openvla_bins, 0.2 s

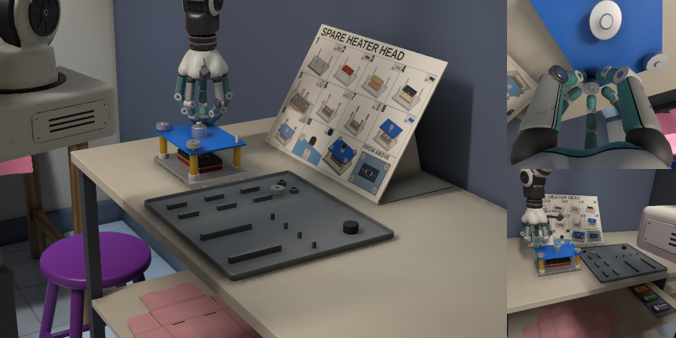R -108 -118 1850, -1 93 36, -66 -27 70, 35, tips 0 -25 147, 24 -8 147, 15 21 147, -15 20 147, -24 -8 146. Base. Camera 645, 1 -93 -36

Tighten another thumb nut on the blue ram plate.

128 128 128 128 51 99 56 128 128 128 128 128 128 128 128 128 128 128 128 128 128 128 128 128 128
